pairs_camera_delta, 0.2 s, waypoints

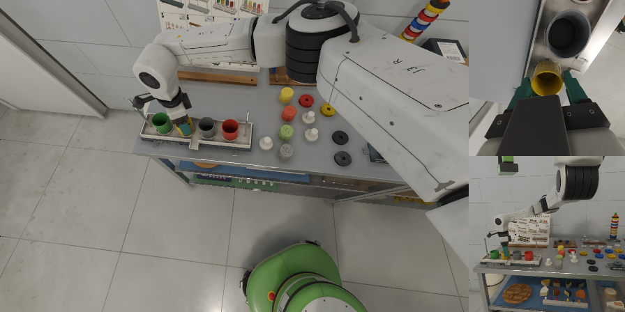R -177 -116 598, 0 36 93, 40 86 -33, 66. Base. Head -24 69. Camera 585, 0 -36 -93

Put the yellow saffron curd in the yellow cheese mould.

position x=+0 y=-2 z=-4 rotation rx=-0.4 ry=-0.2 rz=-0.4 | base forward=+0 left=-1 turn_left=+0.0 | head pan=+0.7 tilt=-0.1
